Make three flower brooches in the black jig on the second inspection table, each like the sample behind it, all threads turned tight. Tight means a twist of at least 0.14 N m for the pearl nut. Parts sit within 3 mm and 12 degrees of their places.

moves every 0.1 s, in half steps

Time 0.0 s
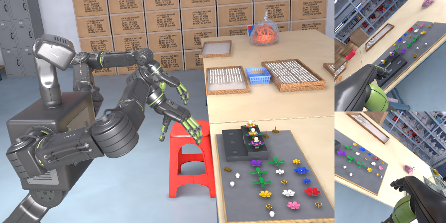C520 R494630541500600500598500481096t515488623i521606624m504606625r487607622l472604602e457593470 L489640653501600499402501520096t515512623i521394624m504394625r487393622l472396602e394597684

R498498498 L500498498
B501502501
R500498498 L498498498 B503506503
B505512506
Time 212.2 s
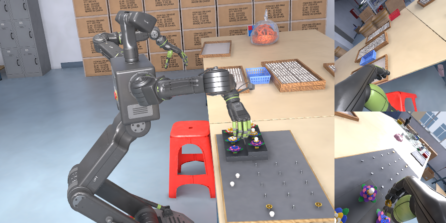C520 R559675637501600500530500405013t515532624i521560625m504560625r488554622l472556609e533603592 L498640810501600499402501480096t515512623i521394624m504394625r487393622l472396602e399597801

R457520593500494502500e540484593
R461524589502494500500e534492592
R468520571502496500500e525504573
R475514552502496502500e516508556
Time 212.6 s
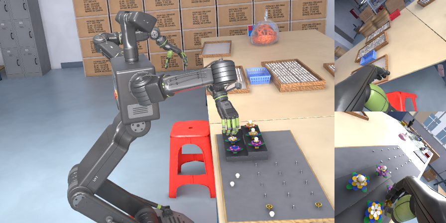C520 R551679656501600499534499406013t515532624i521560625m504560625r488554622l472556609e540601611 L498640810501600499402501480096t515512623i521394624m504394625r487393622l472396602e399597801

R488508526
R497502507
hold
R500500498500500500500
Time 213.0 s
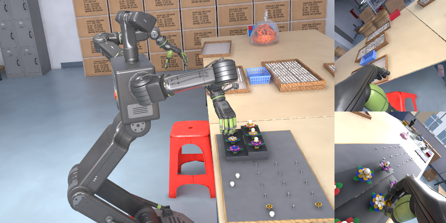C520 R549681660500600500535500406013t515532624i521560625m504560625r488554622l472556609e541602615 L498640810501600499402501480096t515512623i521394624m504394625r487393622l472396602e399597801

R502500498500502500500
R512506498500516500500
R520512497500530500500
R518514495500532500500
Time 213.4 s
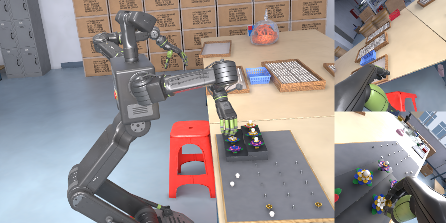C520 R551682660500600500524500403013t515532624i521560625m504560625r488554622l472556609e542604616 L498640810501600499402501480096t515512623i521394624m504394625r487393622l472396602e398597801

R512512496500526498500
R506512497500516498500
R502510498
R500508498
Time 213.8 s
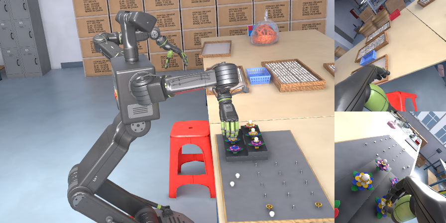C520 R553685659501600500511500401013t515532624i521560625m504560625r488554622l472556609e542606617 L498640810501600499402501480096t515512623i521394624m504394625r487393622l472396602e399597801

R498506498
R498504498
hold
hold
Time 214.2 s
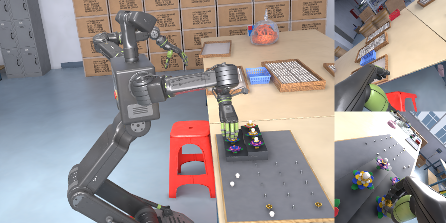C520 R553686660501600500511500401013t515532624i521560625m504560625r488554622l472556609e543607618 L498640810501600499402501480096t515512623i521394624m504394625r487393622l472396602e399597801

hold
hold
hold
R499498496
hold
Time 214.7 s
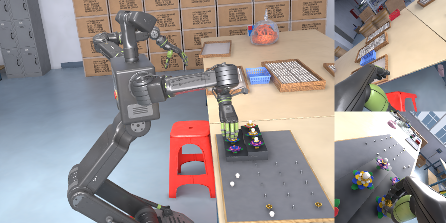C520 R553686659501600500511500401013t515532624i521560625m504560625r488554622l472556609e543607617 L498640810501600499402501480096t515512623i521394624m504394625r487393622l472396602e399597801

hold
hold
Rt500502500
Rt500499500i500499500m500499500
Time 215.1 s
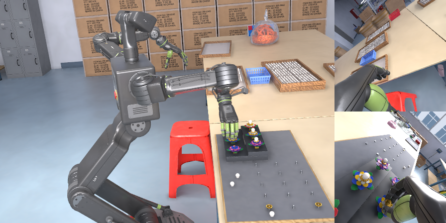C520 R553686659501600500511500401013t515532625i521560625m504560625r488554622l472556609e543607617 L498640810501600499402501480096t515512623i521394624m504394625r487393622l472396602e399597801

Rt500498500i500502500m500502500r500502500l500502500
Rt500496500i500505500m500505500r500505500l500505500
Rt500495500i500507500m500507500r500507499l500509500
Rt500496500i500505500r500508500
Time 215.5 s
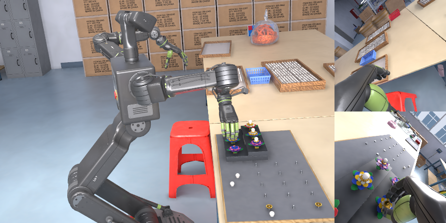C520 R553686659501600500511500401023t515527625i521565625m504565625r488560621l472563609e543607617 L498640810501600499402501480096t515512623i521394624m504394625r487393622l472396602e399597801

Rr500509500l500508500
Rt500500499
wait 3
Rt500500501
hold
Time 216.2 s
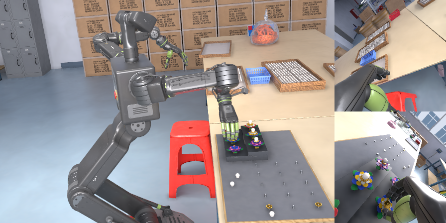C520 R553686659501600500511500401025t515526624i521566625m504567625r488568622l472569609e543607617 L498640810501600499402501480096t515512623i521394624m504394625r487393622l472396602e399597801

R500492498
R500480498500500502500
R501474480500504502500
R503476451500512500500
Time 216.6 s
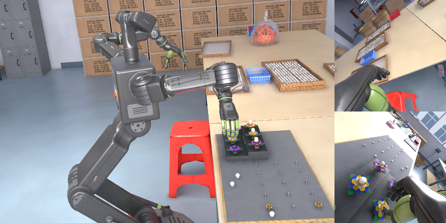C520 R553682656500600500509500400025t515527625i521566625m504567625r488568621l472569609e542605615 L498640810501600499402501480096t515512623i521394624m504394625r487393622l472396602e399597801

R507484422500518500500
R507494400500522500500
R508498394500524500500
R508500392500526500500e459496417
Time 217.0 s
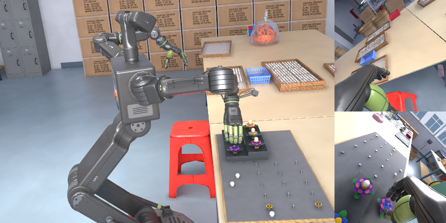C520 R555681635500600500491500400025t515527625i521566625m504567625r488568621l472569609e536604598 L498640810501600499402501480096t515512623i521394624m504394625r487393622l472396602e399597801

R508500392500526500500
R508498394500526500500
R510500391498526500500
R510502391498526500500
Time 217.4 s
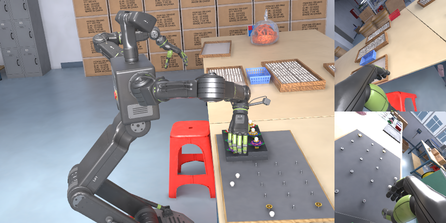C520 R557681612500600500472500404025t515527625i521566625m504567625r488568621l472569609e525605581 L498640810501600499402501480096t515512623i521394624m504394625r487393622l472396602e398597801

R508504392498526500500
R508504394500526500500
R509506396500524498500e458508462
R508510394498524500500
